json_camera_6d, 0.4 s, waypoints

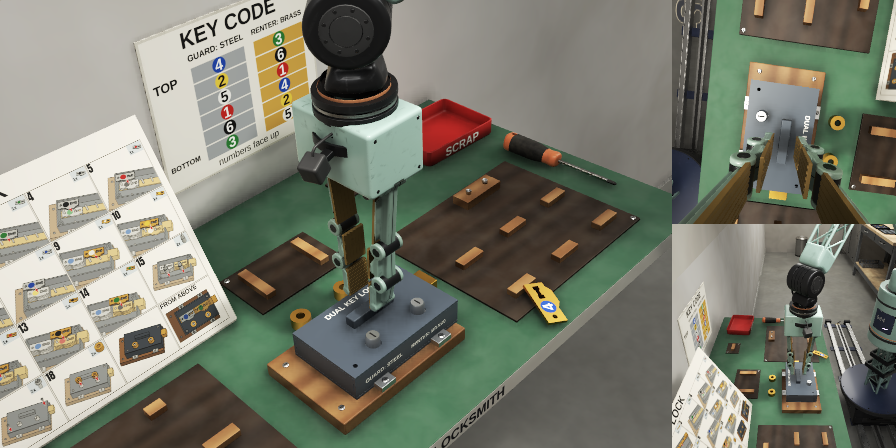R 39 69 993, 8 80 59, -68 -39 62, 32. Base. Camera 750, -8 -81 -59
{"arm": {"position": [0.039, 0.069, 0.993], "rotation": [-0.726, 0.451, -0.519, -0.683, -0.387, 0.619], "gripper": 0.032}, "base": [0.000, 0.000, 0.000]}

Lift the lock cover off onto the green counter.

{"arm": {"position": [0.041, 0.090, 1.008], "rotation": [-0.726, 0.450, -0.520, -0.683, -0.387, 0.619], "gripper": 0.032}, "base": [0.000, 0.000, 0.000]}
